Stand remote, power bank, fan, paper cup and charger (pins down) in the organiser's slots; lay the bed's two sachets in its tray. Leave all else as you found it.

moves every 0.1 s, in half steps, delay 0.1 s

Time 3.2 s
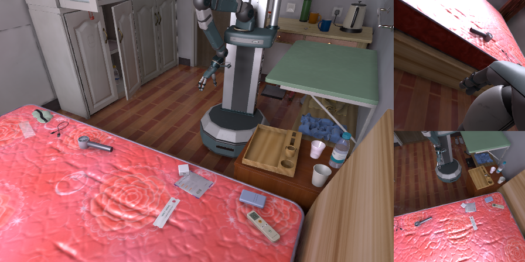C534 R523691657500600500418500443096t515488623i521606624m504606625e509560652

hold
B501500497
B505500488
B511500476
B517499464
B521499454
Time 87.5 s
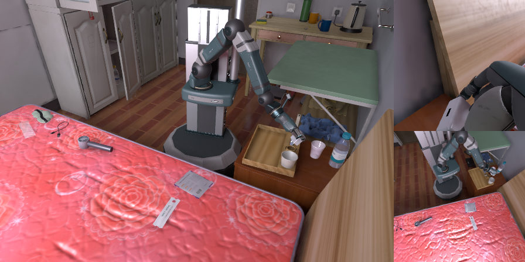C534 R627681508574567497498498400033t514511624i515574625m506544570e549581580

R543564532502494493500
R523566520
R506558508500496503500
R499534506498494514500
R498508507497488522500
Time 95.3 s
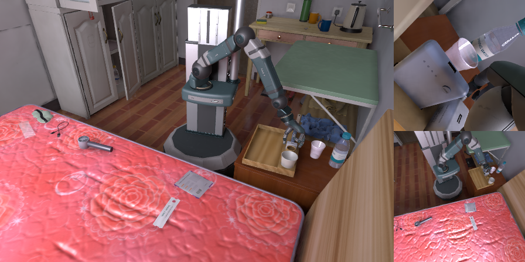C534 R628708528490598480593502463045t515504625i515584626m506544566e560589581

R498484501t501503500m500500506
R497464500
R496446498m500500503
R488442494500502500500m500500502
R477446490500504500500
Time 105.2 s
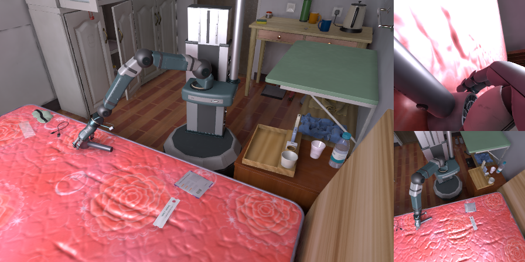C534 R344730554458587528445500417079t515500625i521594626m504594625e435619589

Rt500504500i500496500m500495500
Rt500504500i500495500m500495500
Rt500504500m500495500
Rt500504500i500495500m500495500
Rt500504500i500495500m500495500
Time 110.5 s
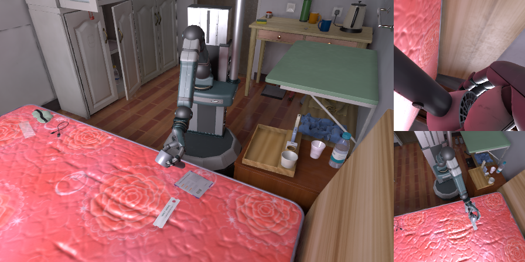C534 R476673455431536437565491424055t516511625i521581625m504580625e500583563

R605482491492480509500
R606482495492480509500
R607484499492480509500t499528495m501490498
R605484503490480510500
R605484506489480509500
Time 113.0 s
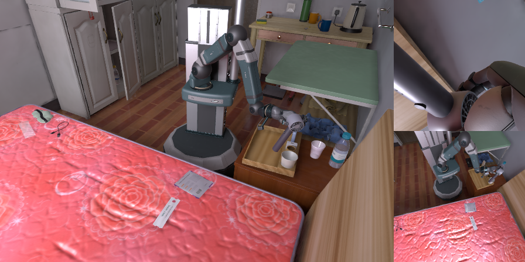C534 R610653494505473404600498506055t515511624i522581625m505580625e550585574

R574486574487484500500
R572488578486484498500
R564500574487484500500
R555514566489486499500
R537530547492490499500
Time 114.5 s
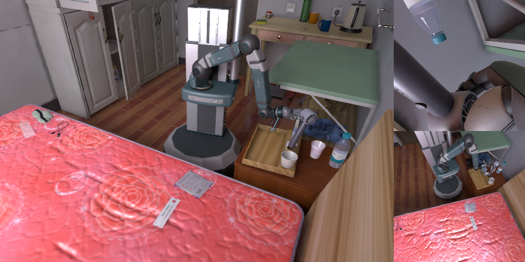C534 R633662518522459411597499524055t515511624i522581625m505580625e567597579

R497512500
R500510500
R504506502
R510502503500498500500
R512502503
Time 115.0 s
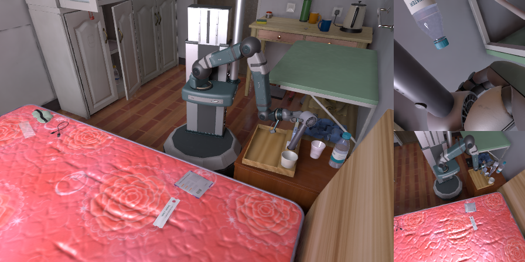C534 R634665518522459412597500524055t515511624i522581625m505580625e568600578

R511502504500498500500
R500498503503498495500
R489496499504498489500t503528495
R481494495503498485500
R477494493505498483500
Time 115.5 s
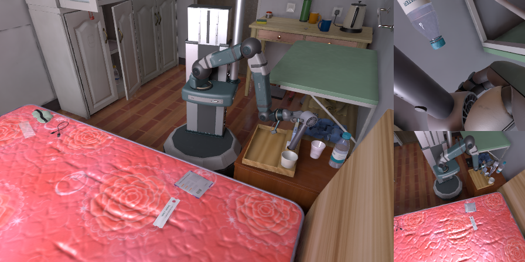C534 R634665518521459411596494526055t514511624i522581625m505580625e569601578

R477494493505498483500
R477494493503498485500
R477496493503498485500
R477498493504498486500
R478500492503500488500
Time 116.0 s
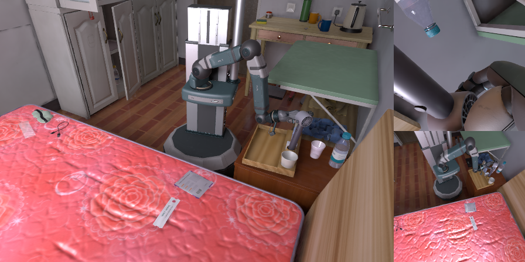C534 R628664517517460410594479527055t515510624i522581625m505580625e568602575

R478500492501500489500
R481502492503500490500
R482502494504500492500
R486500496501500494500
hold
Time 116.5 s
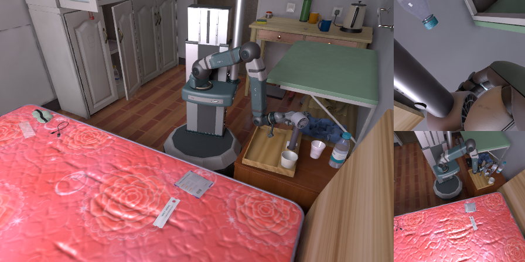C534 R623665515515461409592471527055t516510624i522581625m505580625e568604573

hold
hold
R500508500
R500518500
R500524500
R500524500
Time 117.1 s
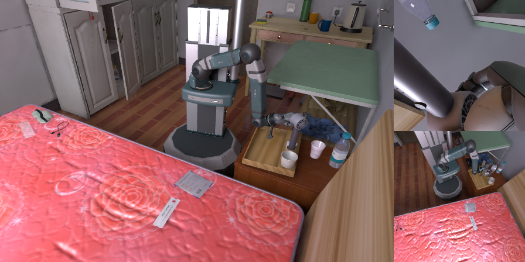C534 R622667515514461409592470527055t516510624i522581625m505580625e568606572

R500526500
R500530500
R500532500
R500532500
R500532500
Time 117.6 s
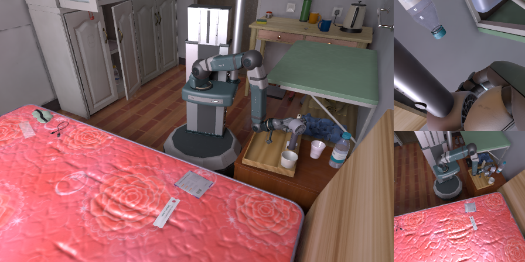C534 R622675515514461409592470527055t516510624i522581625m505580625e571614570

R500530500
R500518500
R500504500
hold
hold
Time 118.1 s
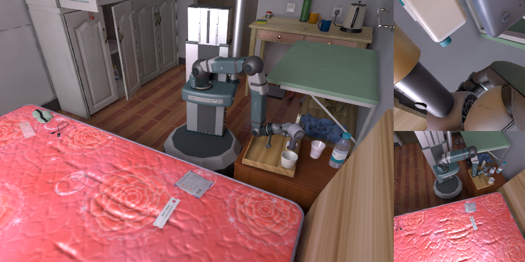C534 R622681515514461409592470527057t516509624i521581625m505580625e572620568

R500500500t501515498i499491499m500495499
Rt501500500i500499500m500499500
Rt500498500i500502500m500502500
Rt500496500i500504500m500504500
Rt499492500i500510500m500511500
Rt499487500i500515500m500515500
Rt499491500i500511500
Rt500496500m500506500
Rt500501500
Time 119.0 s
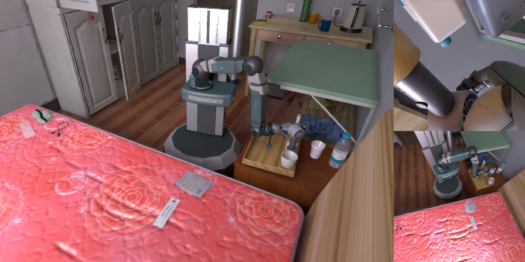C534 R622681515514461409592470527084t515496625i522596625m505595625e572620568

Rt500501500
Rm499500500
R500496500
R500482500
R498468501
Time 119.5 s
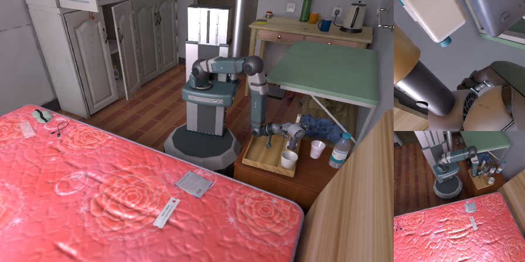C534 R622681515514461409592470527085t515497624i522597625m504597625e572619568

R498456501
R497448502
R492448506
R487458510
R492476506
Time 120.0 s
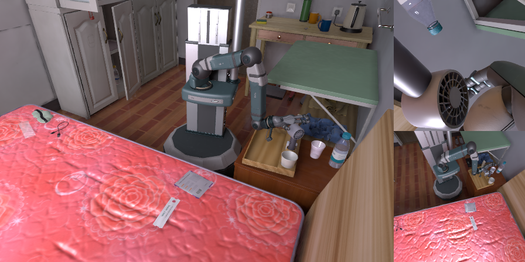C534 R622669516514461409592470527085t515497624i522597625m504597625e569608571

hold
R500500500
hold
hold
hold
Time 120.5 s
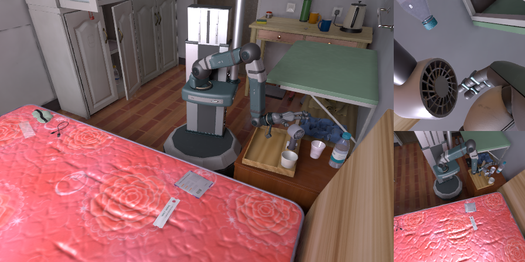C534 R621666517514461409592470527085t515497624i522597625m504597625e568605572

hold
hold
hold
hold
hold
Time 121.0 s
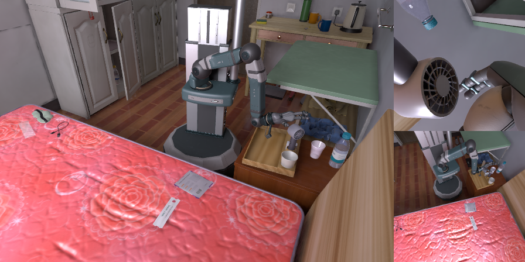C534 R621666517514461409592470527085t515497624i522597625m504597625e568605572

hold
hold
Rm500499500
Rt500498500i498502500m500488498
Rt500495500i496505500m501468488
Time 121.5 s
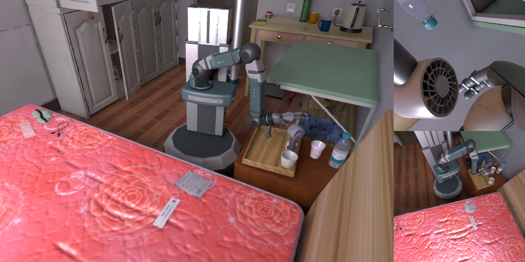C534 R621666517514461409592470527085t515497624i522597625m504597625e568605572

Rt500493499i495507499m502453466
Rt500493498i496506498m502463458
Rm502481464
Rt500497499
Rt500499500m500498492
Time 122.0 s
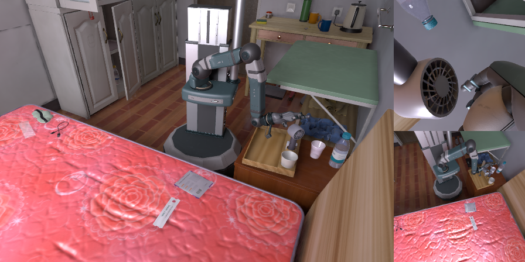C534 R621666517514461409592470527071t515489623i516603625m506546582e568605572

hold
R496500498501500502500t500502500i499502499
R475498494505502503500
R452498487511506504500t500503501i499500500
R428498483515508506500i500501500
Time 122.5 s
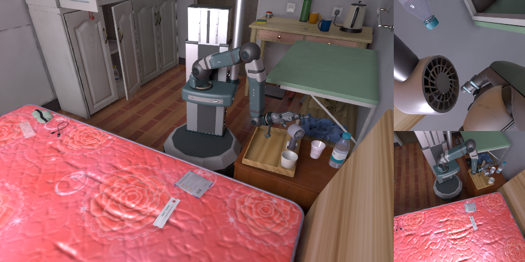C534 R618666516514463408592471526068t515489623i515601625m506544575e567604572

R411500481519512508500t500505501i501500500
R404502479523514510500t500509502i500496501m500500499
R404508476525514508500t500505500i500497500m500500499
R409514473525516506500t500507501i500493501
R411520469527516504500t500516501i500484502m500500497
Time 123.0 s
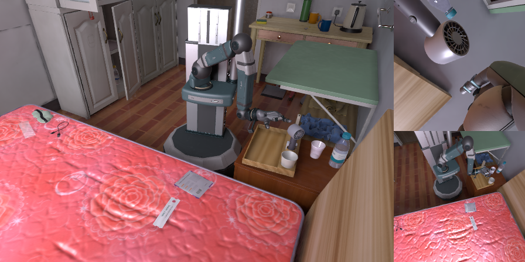C534 R595667511506481402596475511059t515497625i515598626m506544574e554593570

R413524467527518504500t500501500i500499500m500500501
R414528469527518504500t500509500i500492500m500500499
R414530469527518502500t500496499i500505498m500500502
R414532469527520502500t500499499i500502499
R415534470528520500500t500498499i500501499
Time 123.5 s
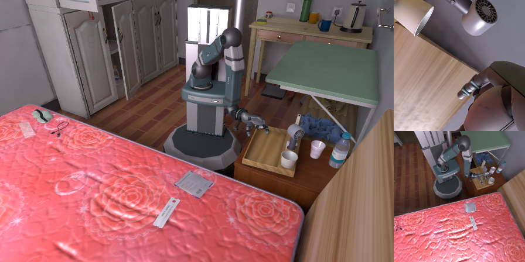C534 R572675503490506401597478489044t515507625i515588627m506544573e542586568

R415534473528520500500t500505500i500494500m500500499
R414536476527522499500t500503500i500497500m501500500
R414538476527522499500t500503500i500497500m501500500
R414538479529522498500t501514499i501487499m500500498
R414538482527522496500t500502500i500497500m499500500
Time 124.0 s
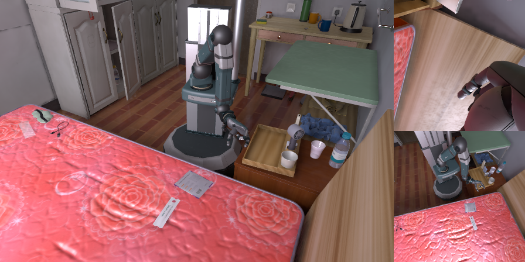C534 R548687496472532409593484466043t515508625i515587626m507543574e530583565

R414538485526524494500t500502500i500498500
R413540487528524493500t500504500i500495500
R414538489528524493500t500503500i500497500m500500501
R414538492526524494500t500508499i500491499m500500499
R415538496525524493500t500502500i500499500m500500501
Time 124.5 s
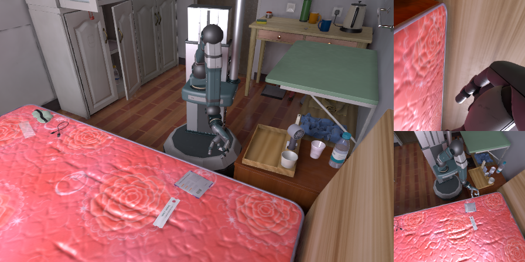C534 R525699492456555429582491443029t516516625i516577626m506543574e519583564

R420536500524524491500t500508499i500491499m500500499
R433530502519520492500t500499500i499500500m500500501
R447522501515516496500t499500500
R470512501509508498500
Rt500499500
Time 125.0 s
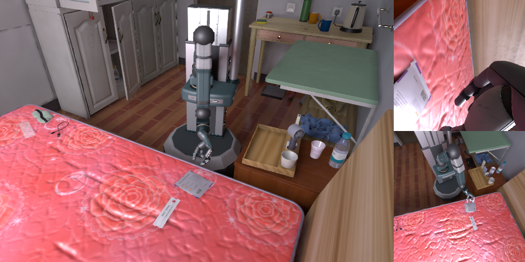C534 R505708493448570451569499427023t515520624i515573625m506543574e510584562

Ri500501500
hold
R499502498
R498516491498500501500
R495534481495498504500
R493554472493496508500
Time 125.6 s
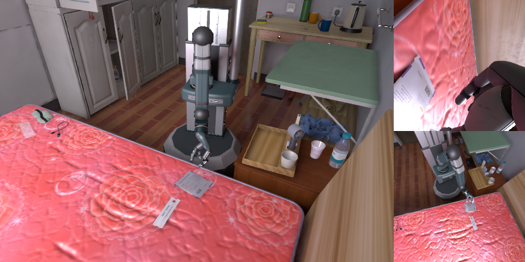C534 R504710492448570452568500427025t515519624i515575625m506543574e510585560

R491564466490496510500
R492566468491496507500
R494562474492496506500
R496552485
R499542496
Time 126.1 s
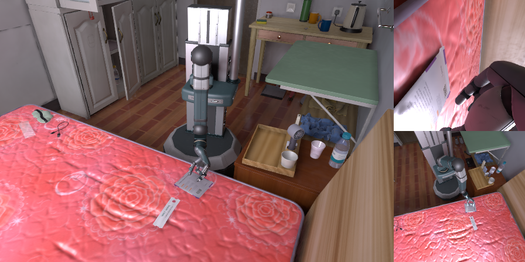C534 R502726484445563445570500429025t515519624i515575625m506543574e509603547

R502530499498500501500
R502520499
hold
hold
hold
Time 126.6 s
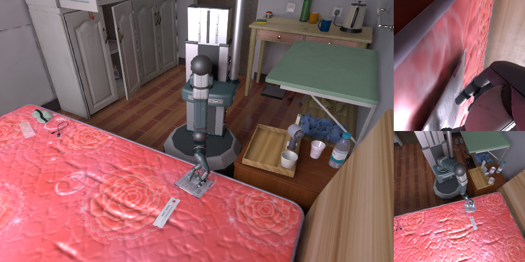C534 R501733483444561444571500429025t514519624i515574625m506543574e509610543

Rt501502500i500498500
R500504500t501505500i500496500
hold
Ri500495500
Rt502504500i501495500
Ri501495500
Rt502504500i501494500
Rt502504500
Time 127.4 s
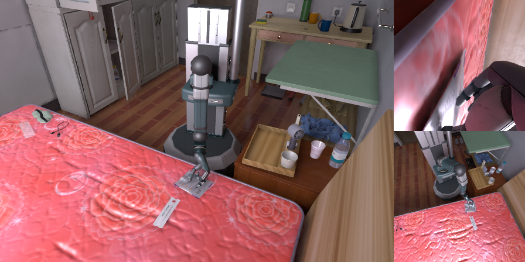C534 R501733483444561444571500429020t514523624i514572626m506543574e509611543

Rt502504500i501493500
Rt501505500i501493499
Rt501500500i501492499
Ri501492499
hold
